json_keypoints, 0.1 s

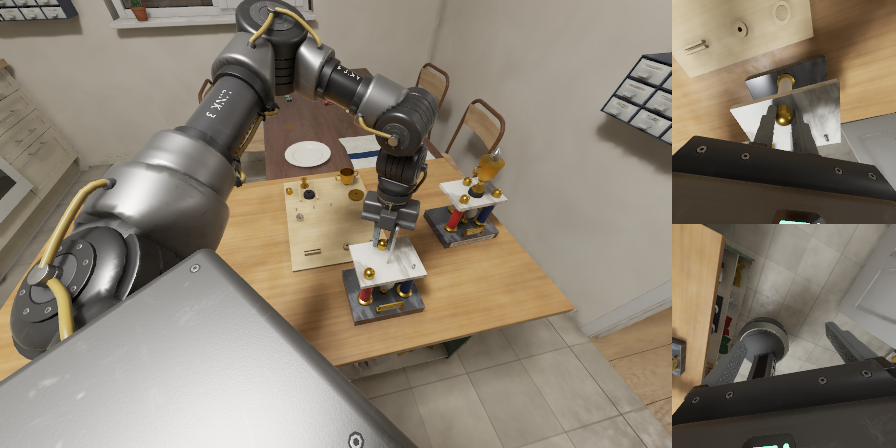R 527 -352 265, 0 0 -100, 0 -100 0, 110. L 464 211 162, -12 -5 -99, 38 -92 0, 22. Base. Head 41 48. Camera 110 52 638, 51 44 -74, 65 -76 0
{"right": {"points": [527.5, -351.7, 384.8, 527.4, -286.7, 264.8, 527.4, -416.7, 264.8]}, "left": {"points": [477.8, 217.1, 281.5, 471.8, 191.6, 162.5, 455.5, 230.6, 162.4]}, "base": [0.0, 0.0, 0.000], "head": [0.711, 0.834]}

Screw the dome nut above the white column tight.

{"right": {"points": [527.4, -352.0, 384.8, 527.4, -287.0, 264.9, 527.4, -417.0, 264.8]}, "left": {"points": [478.1, 213.7, 281.5, 470.6, 182.8, 162.3, 457.2, 238.5, 162.5]}}
